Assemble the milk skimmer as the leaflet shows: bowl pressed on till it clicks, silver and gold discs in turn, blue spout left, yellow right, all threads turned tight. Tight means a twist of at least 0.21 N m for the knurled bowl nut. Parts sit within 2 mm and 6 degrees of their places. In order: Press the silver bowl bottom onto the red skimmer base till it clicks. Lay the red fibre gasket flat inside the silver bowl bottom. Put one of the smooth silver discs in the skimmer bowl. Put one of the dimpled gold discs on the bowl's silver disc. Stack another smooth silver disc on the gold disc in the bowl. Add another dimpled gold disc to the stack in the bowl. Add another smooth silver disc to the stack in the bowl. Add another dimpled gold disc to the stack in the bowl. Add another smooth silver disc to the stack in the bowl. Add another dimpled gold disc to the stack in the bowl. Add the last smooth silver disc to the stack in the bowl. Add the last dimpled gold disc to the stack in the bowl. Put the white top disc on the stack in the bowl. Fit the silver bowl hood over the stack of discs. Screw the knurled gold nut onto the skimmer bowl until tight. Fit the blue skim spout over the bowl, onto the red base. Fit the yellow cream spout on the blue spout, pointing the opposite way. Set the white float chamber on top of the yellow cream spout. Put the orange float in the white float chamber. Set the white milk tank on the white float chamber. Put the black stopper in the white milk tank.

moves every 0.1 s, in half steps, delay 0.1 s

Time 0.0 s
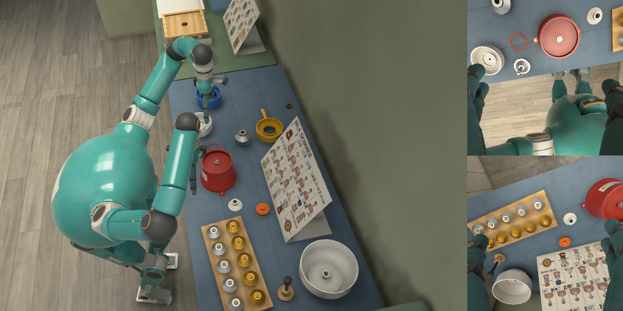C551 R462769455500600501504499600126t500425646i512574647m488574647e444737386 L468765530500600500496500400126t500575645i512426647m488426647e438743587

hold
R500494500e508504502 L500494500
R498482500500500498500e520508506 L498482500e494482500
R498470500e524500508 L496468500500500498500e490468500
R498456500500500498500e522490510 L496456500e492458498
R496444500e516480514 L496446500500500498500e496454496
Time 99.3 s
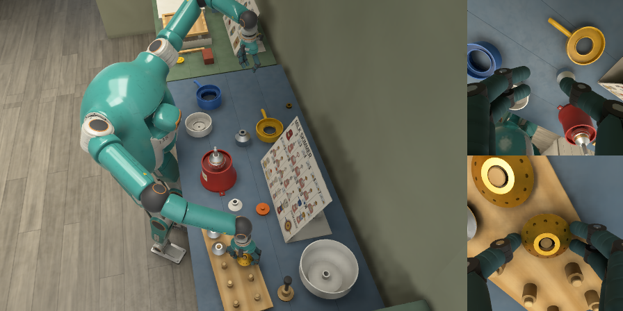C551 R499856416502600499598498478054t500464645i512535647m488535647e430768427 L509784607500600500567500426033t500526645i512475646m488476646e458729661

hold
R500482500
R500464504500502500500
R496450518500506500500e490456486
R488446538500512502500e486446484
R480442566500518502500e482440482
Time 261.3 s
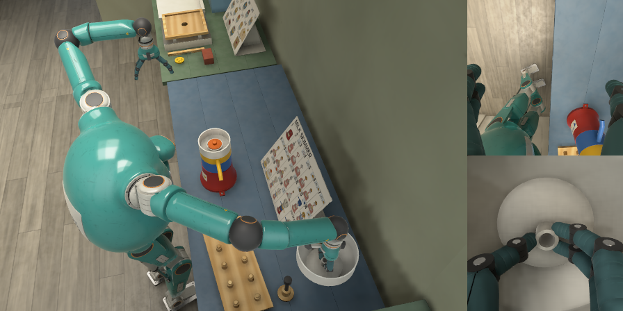C551 R569827400501600500496500600015t500483644i512515646m488515646e501742380 L403785602500600500599500516126t500578643i512422645m488422645e330730588

R434438550
R434444556
R432450560
R432456564
R432458566
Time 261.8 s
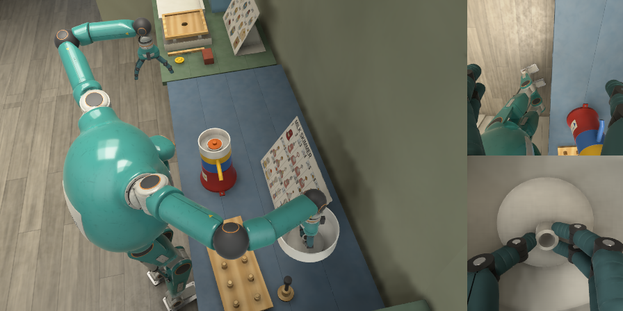C551 R552810414501600500496500600015t500483644i512515646m488515646e492733371 L403784602500600500599500516126t500578643i512422645m488422645e330730588

R432462568
R432466568
R432468570
R432468572e514486520
R432470572e518480528
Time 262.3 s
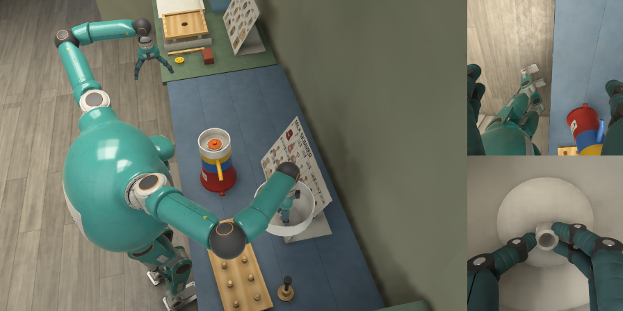C551 R533800433501600500496500600015t500483644i512515646m488515646e490731371 L403784602500600500599500516126t500578643i512422645m488422645e330730588

R434470572
R434474572498498502500
R436472576
R436474576
R436476576e524474560
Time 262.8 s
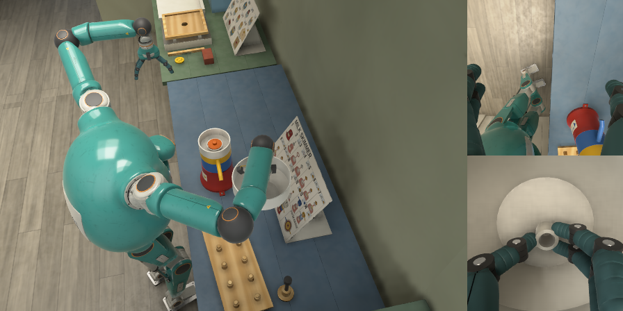C551 R515792453501600500495500600014t500483644i512515646m488515646e496726381 L403784602500600500599500516126t500578643i512422645m488422645e330730588

R438474576e522472566
R438476576e520472572
R440476578
R440478580
R440478582
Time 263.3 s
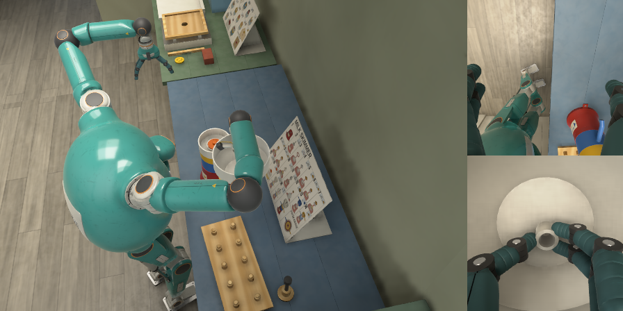C551 R498786474501600500495500600014t500483644i512515646m488515646e502719400 L403784602500600500599500516126t500578643i512422645m488422645e330730588

R442480582e502474592
R444482582e494474594
R446482584e490478596
R448486586e486484596
R450496586500500500500e482492598
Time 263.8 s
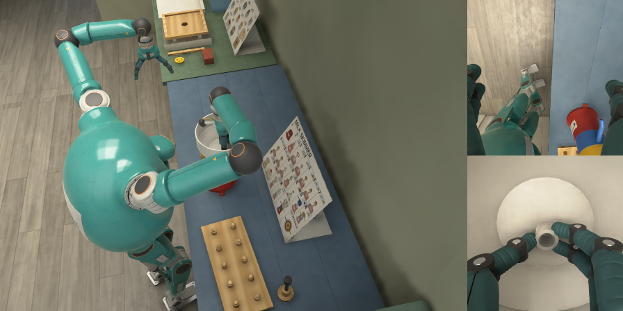C551 R483781497500600500495500600014t500483644i512515646m488515646e502713425 L403784602500600500599500516126t500578643i512422645m488422645e330730588

R458506584e480498592
R470526574e484510580
R484540548
R496538524
R500528506
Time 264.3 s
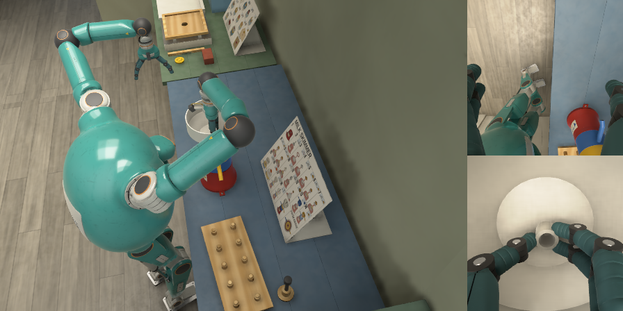C551 R473786517500600499495501600015t500483644i512515646m488515646e499714448 L403784602500600500599500516126t500578643i512422645m488422645e330730588

hold
hold
R500498500
hold
R500502496504500500500
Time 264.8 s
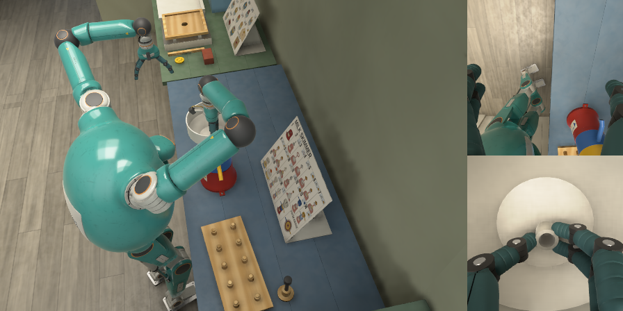C551 R473789518500600500495500600015t500483644i512515646m488515646e499716449 L403784602500600500599500516126t500578643i512422645m488422645e330730588

R498506494506500502500
R496508494506500502500
R498508498
R500510500500500500500
R500510500
